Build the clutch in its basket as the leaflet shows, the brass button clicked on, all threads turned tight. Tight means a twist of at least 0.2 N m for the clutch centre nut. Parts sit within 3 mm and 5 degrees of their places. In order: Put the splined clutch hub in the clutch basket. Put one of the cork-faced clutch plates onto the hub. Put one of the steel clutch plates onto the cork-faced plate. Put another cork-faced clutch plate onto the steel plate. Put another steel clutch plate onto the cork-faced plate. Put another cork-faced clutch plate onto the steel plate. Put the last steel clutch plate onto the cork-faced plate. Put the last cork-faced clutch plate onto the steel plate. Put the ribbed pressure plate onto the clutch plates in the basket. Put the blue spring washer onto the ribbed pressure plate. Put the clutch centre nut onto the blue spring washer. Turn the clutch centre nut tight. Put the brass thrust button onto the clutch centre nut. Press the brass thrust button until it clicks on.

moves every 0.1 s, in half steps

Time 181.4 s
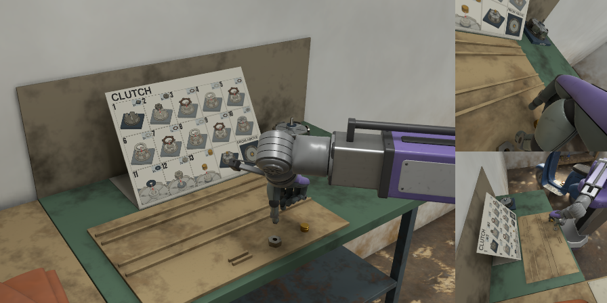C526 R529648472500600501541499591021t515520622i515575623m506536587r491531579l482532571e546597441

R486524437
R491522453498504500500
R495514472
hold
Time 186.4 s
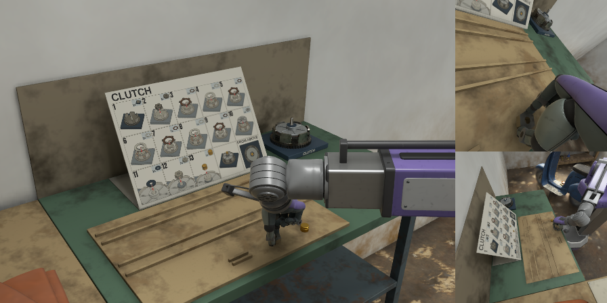C526 R526656464500600500542500591005t516527622i517562622m507531573r492528567l483530558e543604434

R502448500
R502466500
Rm500501498r500500497l501500500
hold
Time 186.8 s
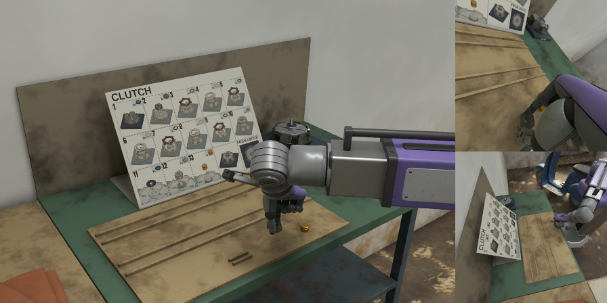C526 R526649464500600500542500591006t516527622i517562622m507532570r492528565l483531557e543598434

hold
R506486518500498500500
R512474537500494500500
R520470564500490500500
R524478586500488500500
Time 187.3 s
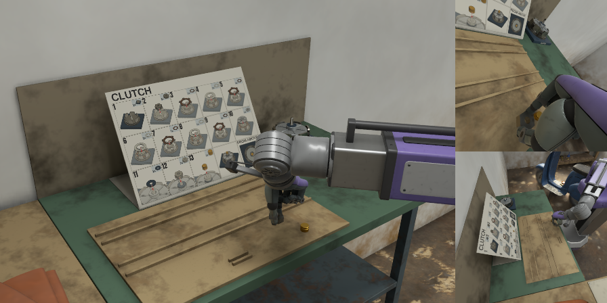C526 R528645471500600500539500592006t516527622i517562622m507532570r492528565l483531557e546595439

R530482602500484500500
R531484610500480500500
R533482613502478502500
R533482613502478502500
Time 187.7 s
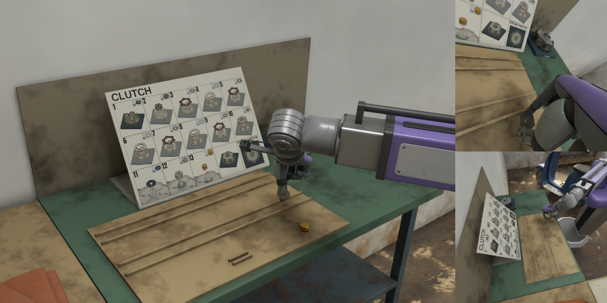C526 R533642491500600499527501596006t516527622i517562622m507532570r492528565l483531557e553593455

R533482613502476502500
R533484613502476500500
R531484614502474500500
R531484614502474502500
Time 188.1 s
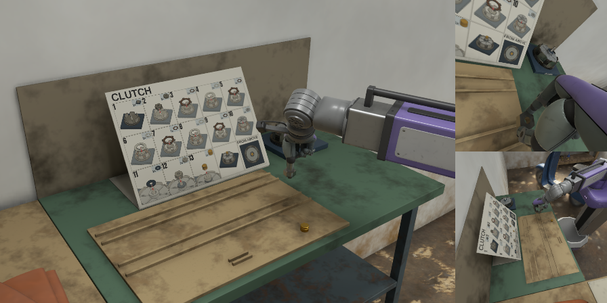C526 R539640513500600499511501599006t516527622i517562622m507532570r492528565l483531557e562590472

R533482615502474502500
R533482615502474502500
R533482611502474500500
R531484614502472500500
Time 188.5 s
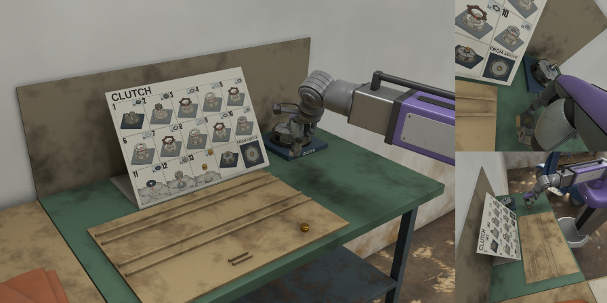C526 R545637535500600499494501600006t516527622i517562622m507532570r492528565l483531557e570588491

R531484614500472502500
R529484616500474502500
R525488616502476502500
R517492615502476502500
